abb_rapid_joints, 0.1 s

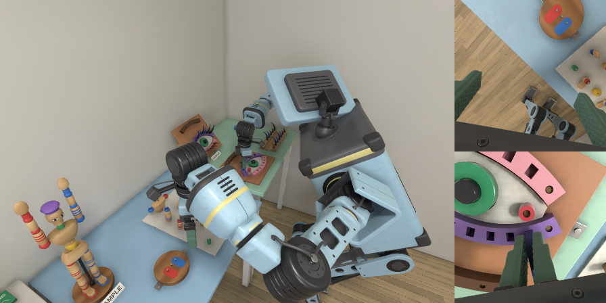R joints -32 143 64 115 101 -72 -133, 475 -157 797, 0 1 -100, -42 91 0, 8. L joints 150 64 -86 91 -79 114 -130, 501 427 997, 1 0 -100, 34 -94 0, 110. Torso joints 264. Base. Camera 299 818 1492, 22 -82 -53, -97 -26 -1
T_ROB_R: MoveAbsJ [-32.4,143.2,64.4,114.5,101.2,-71.8,-133.0], vmax, fine, tool0;
T_ROB_R: g_MoveTo 8.1;
T_ROB_L: MoveAbsJ [149.5,64.3,-86.2,91.2,-78.8,114.2,-130.5], vmax, fine, tool0;
T_ROB_L: g_MoveTo 110.0;
Set_torso [264.0];
Set_base [0.0,0.0,0.0];

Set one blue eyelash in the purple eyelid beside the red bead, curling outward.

T_ROB_R: MoveAbsJ [-33.0,143.4,64.0,114.5,100.6,-71.2,-132.8], vmax, fine, tool0;
T_ROB_R: g_MoveTo 0.0;
T_ROB_L: MoveAbsJ [149.5,64.2,-86.2,91.2,-78.8,114.2,-130.5], vmax, fine, tool0;
Set_base [0.1,-0.1,0.0];
